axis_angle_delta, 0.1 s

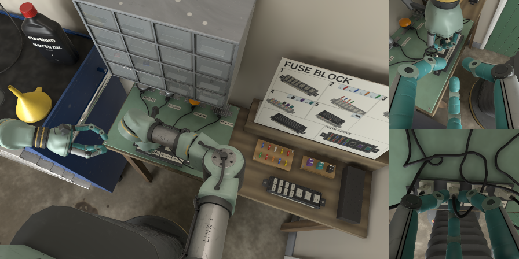R 482 56 842, 15 -3 -99, -43 -90 -4, 4, tips 0 -15 146, 10 7 146, -1 1 145. L 389 181 958, 33 -80 -50, -70 -57 43, 30, tips 0 23 147, 20 -11 146, -20 -11 146. Base. Camera 232 -192 1721, 37 14 -92, 34 -94 -1

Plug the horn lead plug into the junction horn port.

right position: 0.0 -0.1 -1.3; rotation: -0.14 0.95 -0.27 0.2; gripper: 0.9; thumb: 0.0 1.8 -1.0; index: -2.3 -1.6 -1.7; middle: 2.1 -1.2 -1.7
left position: 0.0 0.0 0.0; gripper: 3.0; thumb: 0.0 0.0 0.0; index: 0.0 0.0 0.0; middle: 0.0 0.0 0.0
base: 0.0 0.0 0.0
